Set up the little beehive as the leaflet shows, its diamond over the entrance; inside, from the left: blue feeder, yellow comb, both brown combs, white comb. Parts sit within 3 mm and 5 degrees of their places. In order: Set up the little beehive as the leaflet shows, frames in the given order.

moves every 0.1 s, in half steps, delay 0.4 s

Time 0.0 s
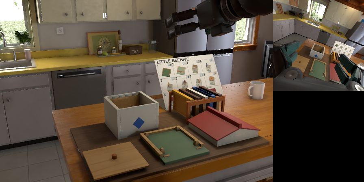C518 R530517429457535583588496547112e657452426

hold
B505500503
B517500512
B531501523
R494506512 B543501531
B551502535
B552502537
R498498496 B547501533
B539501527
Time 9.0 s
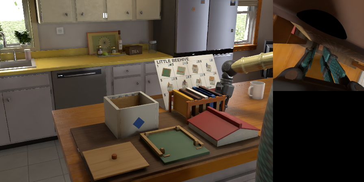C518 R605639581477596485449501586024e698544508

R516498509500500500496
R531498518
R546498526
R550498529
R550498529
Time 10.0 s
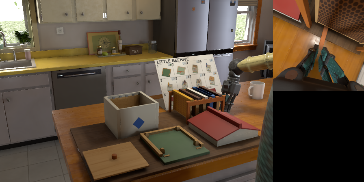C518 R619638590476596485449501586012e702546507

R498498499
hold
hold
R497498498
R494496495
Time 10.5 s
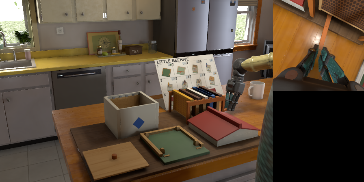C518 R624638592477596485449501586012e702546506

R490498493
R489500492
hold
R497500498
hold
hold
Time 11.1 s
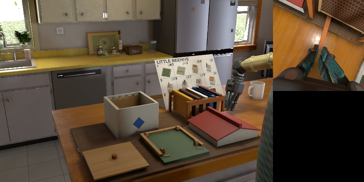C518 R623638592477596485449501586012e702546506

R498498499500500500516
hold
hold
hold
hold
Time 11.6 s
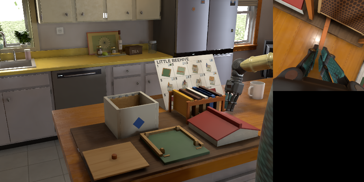C518 R622639591477596485449501586013e702546507

R490496493498500506500
R481494489493500512500
R476494485491500516500
R475492484491500516500
R475492484490500517500
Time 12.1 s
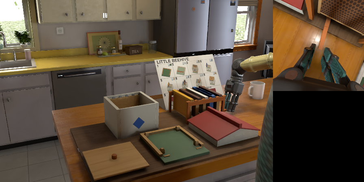C518 R621638591475596484449501586028e702546506

R473492483490500517500
R472492484490500517500
R472492484490500517500
R475496484490500517500
R476494485490500517500
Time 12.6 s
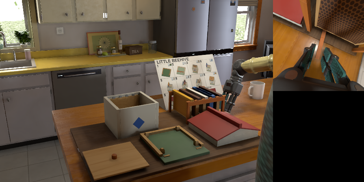C518 R614637587461589476449501586028e703550506

R481496486492500514500
R484494491495500511500
hold
hold
hold
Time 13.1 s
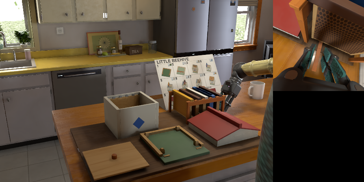C518 R608635583448580469449501586028e704555506

hold
hold
R498500499500500500480
hold
hold
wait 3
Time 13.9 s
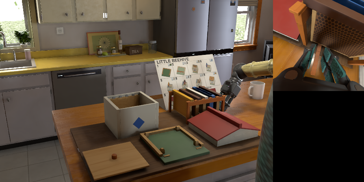C518 R607635583446578468449500586028e704556506

R503496500500500500496
R506494502
R521494513
R541498525
R559500535
R569500541
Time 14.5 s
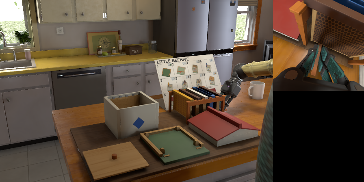C518 R608635583446578468449500586012e704556506

R568490539
R555474533
R535446523
R513414509
R500396500
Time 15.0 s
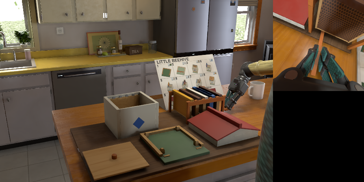C518 R624634592446577468449500586012e704557506

R496392495
R493398490
R486410485
R479424475
R471436462
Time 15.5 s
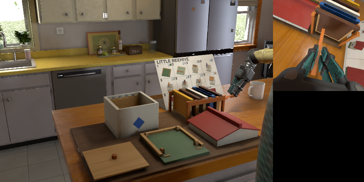C518 R628612595446578468449500586012e707548504

R463448449500502500500
R455464435
R448480425499502502500
R441490418497504500500
R438496412
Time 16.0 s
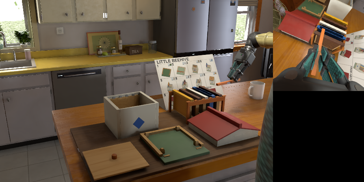C518 R622592587446578469450500587012e712540501

R436498411499502502500
R434498410
R437498410499504502500
R437500410
R435500409499502502500
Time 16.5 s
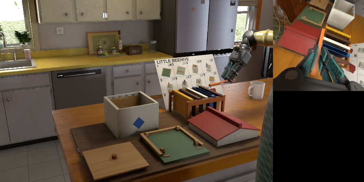C518 R606589565446578470452501588012e720538495

R434500410499502502500
R434500410500504500500
R437500410
R437498410499502502500
R434498410499502502500
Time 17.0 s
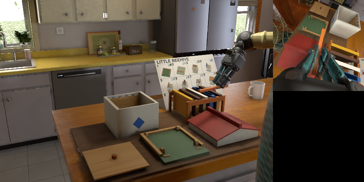C518 R589589541445578471455501589012e722536493

R436500411499502502500
R437500410499504502500
R437500410
R439504414500502500500
R442512420500502500500
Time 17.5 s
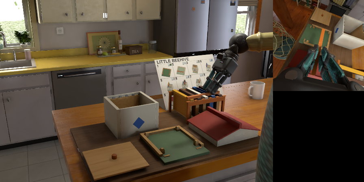C518 R573589519444578473457501590012e719532495

R447524430
R458534439499502502500
R466544451
R472554460500502500500
R477562471
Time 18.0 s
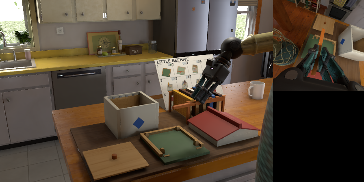C518 R555591494443578475460501591012e706524501

R484570478
R492578484
R498582493
R500570497
R498552499
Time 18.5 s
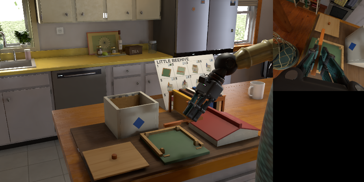C518 R548607484443578475461501592012e695525506

R500530497500502500500
hold
R500500500
hold
hold
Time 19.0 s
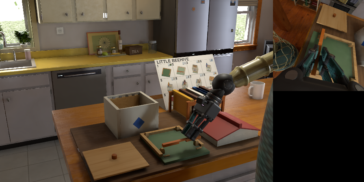C518 R548624483443578475461501592012e691531509

hold
hold
R499510502
R498520503500500503500
R499522502
R500518500498502503500
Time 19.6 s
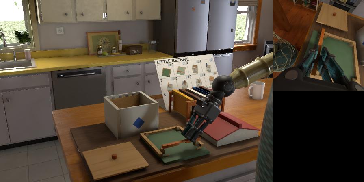C518 R548624483442578475462501592012e691531509

R500512500
R500508500
R502504501
R503504500
R503508500501500498500
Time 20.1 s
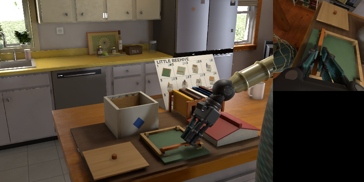C518 R548628484441577475462501593012e691535510

R500512500502500497500e490504503
R496512499502500497500
R497510498
R498504499501500498500
hold
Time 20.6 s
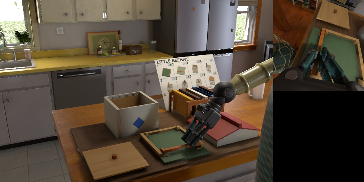C518 R548630484441577476462500593012e690535510

hold
hold
R500500500500500500510
R501498498
hold
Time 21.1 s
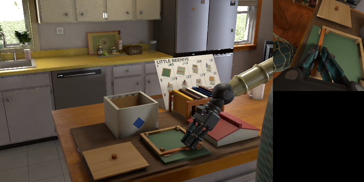C518 R548632484442578476462500593012e689535510

hold
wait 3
R498472499500500500519
R497446500
R494430508500506500500
R489426519500512500500
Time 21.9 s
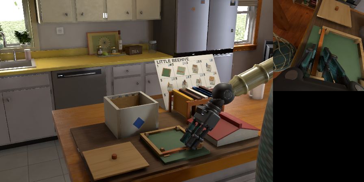C518 R548632484442578476462500593022e689535510

R477438535502522501500
R470456548502530501500
R466466554499534502500
R465470559499538502500
R466472560502538501500
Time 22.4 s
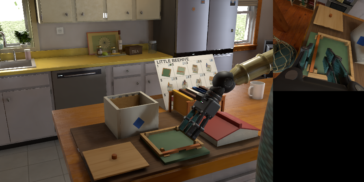C518 R546616487441578481469500595041e691525508

R466470557503538502500e468472499
R465470559502538501500
R465470559502538501500
R465470559503538502500
R466470557503538502500
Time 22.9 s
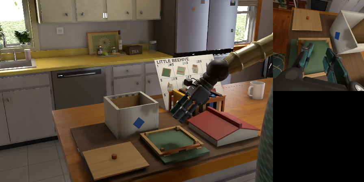C518 R538608501437578499498500600041e684515507

R468472558500540503500
R466472560500540503500
R465472561502538501500
R466470557502538501500e448494507
R466470557502538501500
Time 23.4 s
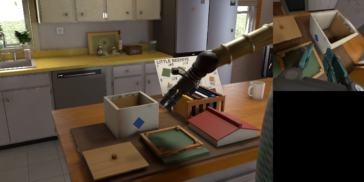C518 R529600517440577523534499594041e675511508

R466472557503538502500
R466472557503538502500
R466472557502538501500
R469474556502538501500
R471482553503536500500
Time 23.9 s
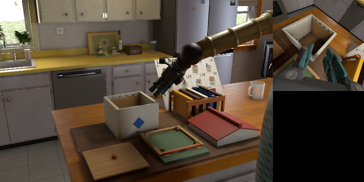C518 R519591536452575545568500573041e659508510

R478506541503528500500
R484530525502518501500
R493538512500510500500
R499532504
R500518500
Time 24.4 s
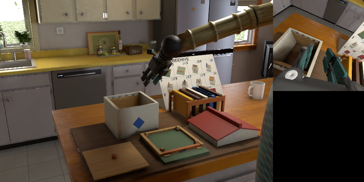C518 R510585551469574560589500546041e642506509

R500506497
hold
hold
hold
hold
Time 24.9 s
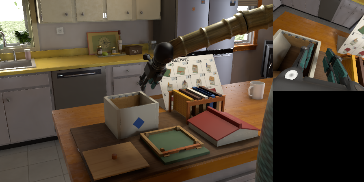C518 R509592554473574561591500540041e638510510

hold
R500500500
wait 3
R501520498
R503542500502502501500
R503554500
R500556500
R501556498
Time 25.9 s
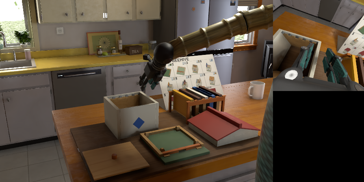C518 R509594553473574561591500540041e638510511

R500552500
R500540500
R498530499
R500514497
hold
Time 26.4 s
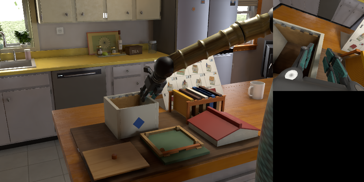C518 R510609553473574562592500540041e635518513

hold
hold
hold
R500500500500500500465
hold
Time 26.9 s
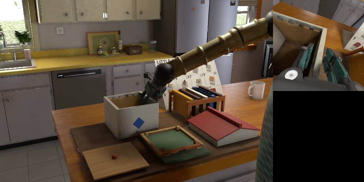C518 R510613553473574562592500540041e635520513

hold
hold
hold
hold
R500486500
R500464500
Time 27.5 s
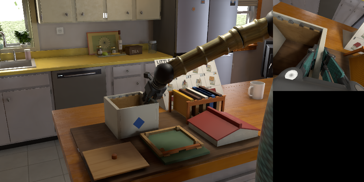C518 R510613553473574562592500540014e635520513

R505440494
R513426482
R529428467e549468494
R550446452e564474494
R564466440e567474492
R569476432
R571480426498502503500
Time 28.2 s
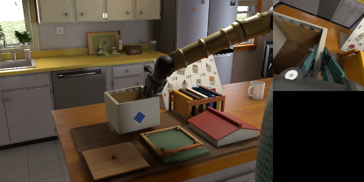C518 R512601551475574563592498540014e640512511

R571482426
R572482429
R572482429498502503500
R572484429
R568488431
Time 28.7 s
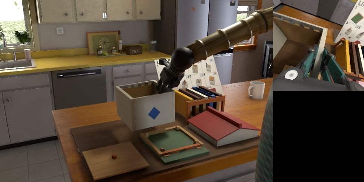C518 R529593534474573563592498540014e657505508

R556504444
R537526463498502503500
R520536480
R506534492
R501522496
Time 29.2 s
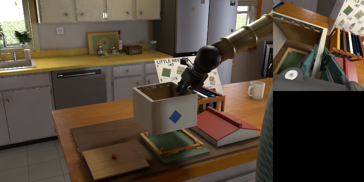C518 R547590517474573563592498539014e670501505

R501506496
hold
hold
R498496499498500506500
hold
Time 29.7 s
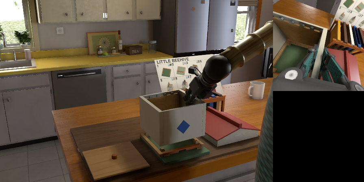C518 R552598512475573563592498538014e671505506

hold
hold
R498514499496498505500
R497528500494496508500
R499530502
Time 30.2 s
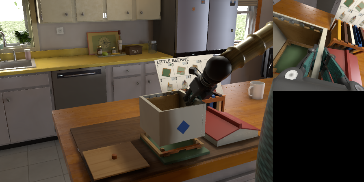C518 R552598511474573563592500538014e672505506

R500522500
R498518496
R499514494
R500506497
hold
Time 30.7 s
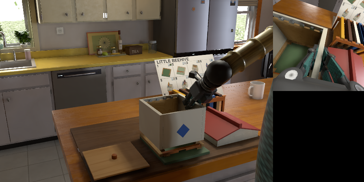C518 R552604512472574561592502540014e672510508

R500500500
hold
R498502499500500500519
hold
R501498498
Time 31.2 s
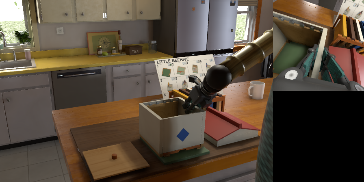C518 R552607512471574561592502540014e672511509

hold
hold
hold
hold
hold
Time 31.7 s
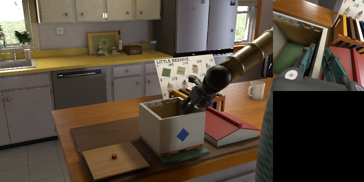C518 R552607511472574561592502540033e672511509

hold
R500474500
R498446499
R500422500
R502410504e532458474
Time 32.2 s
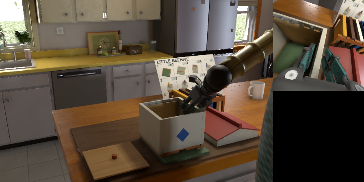C518 R552607511471574561592502540033e672511509

R509420521
R517440542
R525468568
R535490588500502500500
R541500594
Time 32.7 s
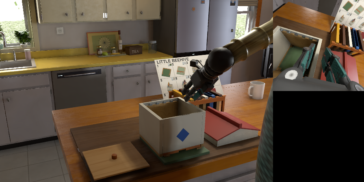C518 R553587513471574561592502540033e679502503

R539500595501502498500
R541502597
R539502595
R539502595
R541500597
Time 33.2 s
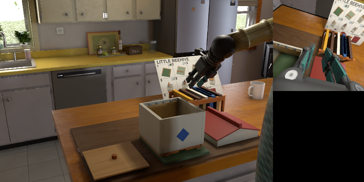C518 R563583536473574561592502539033e693504499

R541500597501502498500e523522499
R539502595
R536506593
R535512585
R527526562
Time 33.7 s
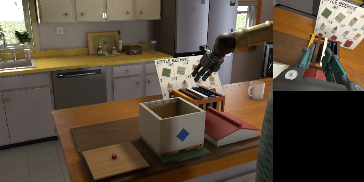C518 R574584563474575561592501538033e702510498

R516540539
R505542516501500498500
R501532506
R498516499
hold
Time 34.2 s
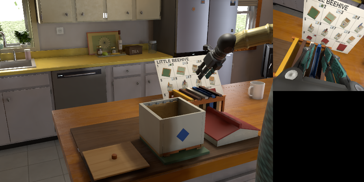C518 R583590583474575561592501538033e703515499

R500500497
hold
hold
hold
R497516498
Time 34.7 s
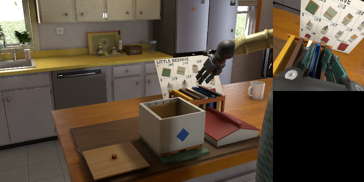C518 R583595584475575562592500538033e702517500

R498534496
R500538497
R498532499
R498528499
R498520499
R498510499
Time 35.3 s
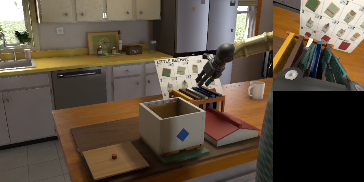C518 R583601583475575562592500538033e702519501

hold
hold
hold
hold
R498498499500500500487
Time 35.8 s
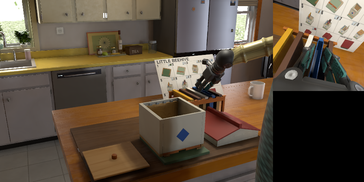C518 R583605583475575562592500538033e701521502

hold
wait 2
R501486498
R501462498500500500495
R498432499
R498410499e509468484
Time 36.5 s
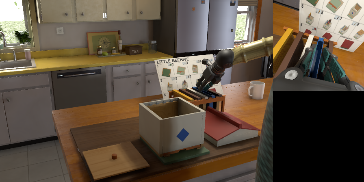C518 R583605583475575562592500538023e701521502

R498398499e510466483
R497396498e509462481
R490404490e501462486
R479422475
R464446454
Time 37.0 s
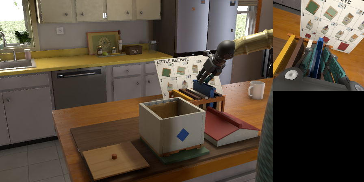C518 R583590583474575561592500538023e703514499

R449468434
R438480422
R434486417
R434490415
R435490416
